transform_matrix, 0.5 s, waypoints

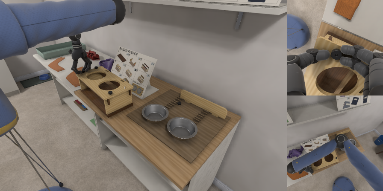R 697 200 156, 0 0 -100, 99 12 0, 23, tips 0 -24 158, 15 21 160, -15 22 160. Base. Camera 55 -794 685, 68 48 -56, 58 -82 0
matrix: -0.124 0.992 0.002 0.697 0.992 0.124 -0.001 0.200 -0.001 0.002 -1.000 0.156; gripper: 0.023; thumb: 0.000 -0.024 0.158; index: 0.015 0.021 0.160; middle: -0.015 0.022 0.160
base: 0.000 0.000 0.000

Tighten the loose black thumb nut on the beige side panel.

matrix: -0.685 0.729 0.000 0.697 0.729 0.685 0.001 0.198 0.001 0.000 -1.000 0.156; gripper: 0.027; thumb: 0.000 -0.025 0.158; index: 0.015 0.024 0.160; middle: -0.015 0.023 0.160
base: 0.000 0.000 0.001
